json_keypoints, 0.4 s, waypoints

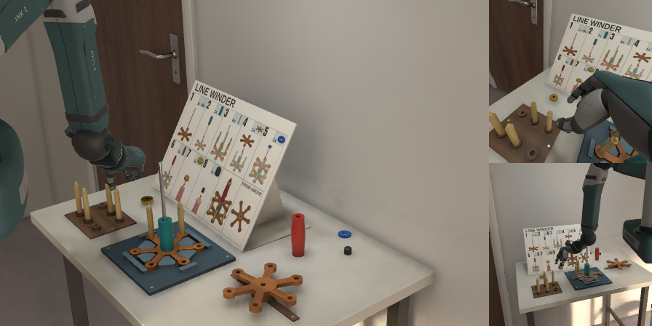R 350 475 882, -15 48 -86, 92 39 6, 23, tips 15 21 125, 15 73 125, 6 43 74. Camera 184 -971 1538, 28 87 -40, 95 -31 -3
{"arm": {"points": [368.4, 417.3, 985.8, 330.9, 467.0, 881.1, 370.1, 483.6, 883.6], "thumb": [14.8, 20.5, 124.5], "index": [15.0, 73.0, 125.4], "middle": [6.1, 43.4, 73.9]}}

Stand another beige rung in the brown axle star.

{"arm": {"points": [369.7, 419.6, 975.3, 328.0, 478.2, 877.0, 368.4, 491.6, 877.0], "thumb": [14.9, 19.9, 124.4], "index": [14.6, 73.2, 125.7], "middle": [5.7, 43.9, 74.0]}}
